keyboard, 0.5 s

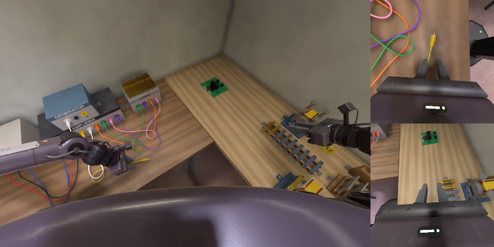R 434 489 290, -34 70 63, 88 0 48, 24. L -250 671 193, 27 96 10, 35 0 -94, 26. Base. Camera 1476, 0 85 53, 100 0 0

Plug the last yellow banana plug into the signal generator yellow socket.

L> d38 r30 w16 i5 q5 l11
